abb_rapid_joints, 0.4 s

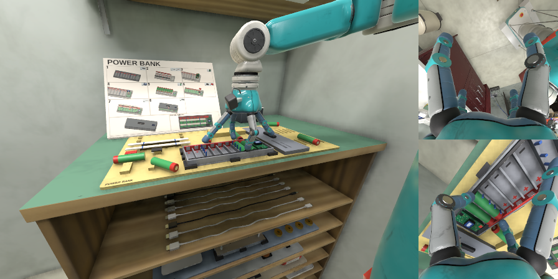R joints 72 91 -75 128 92 -75 77, 362 -358 38, 0 0 -100, 91 -41 0, 60, tips 0 -37 123, 96 0 109, 0 37 123, -96 0 109. L joints 141 72 -94 84 -49 115 -45, 387 290 431, 0 0 -100, 0 -100 0, 126, tips 0 73 123, 73 0 123, 0 -73 123, -73 0 123. Torso joints 344. Base. Head -41 21. Camera 148 -61 174, 70 -62 -35, -66 -75 0
T_ROB_R: MoveAbsJ [72.3,90.7,-75.1,127.8,92.0,-75.0,77.3], vmax, fine, tool0;
T_ROB_R: g_MoveTo 60.2;
T_ROB_R: Set_thumb [0.0,-36.6,122.9];
T_ROB_R: Set_index [95.7,0.0,109.1];
T_ROB_R: Set_middle [0.0,37.0,122.9];
T_ROB_R: Set_ring [-95.6,0.0,109.1];
T_ROB_L: MoveAbsJ [141.0,72.2,-93.9,83.5,-48.6,115.3,-44.6], vmax, fine, tool0;
T_ROB_L: g_MoveTo 126.1;
T_ROB_L: Set_thumb [0.0,72.7,123.1];
T_ROB_L: Set_index [72.8,0.0,123.1];
T_ROB_L: Set_middle [0.0,-72.8,123.1];
T_ROB_L: Set_ring [-72.8,0.0,123.1];
Set_torso [344.0];
Set_base [0.0,0.0,0.0];
Set_head [-41.3,20.6];

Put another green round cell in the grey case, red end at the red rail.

T_ROB_R: MoveAbsJ [71.9,98.8,-73.6,128.9,96.1,-75.0,70.5], vmax, fine, tool0;
T_ROB_R: g_MoveTo 71.2;
T_ROB_R: Set_thumb [0.0,-42.6,122.9];
T_ROB_R: Set_index [96.5,0.0,108.6];
T_ROB_R: Set_middle [0.0,42.0,122.9];
T_ROB_R: Set_ring [-96.8,0.0,107.9];
Set_head [-41.4,20.6];
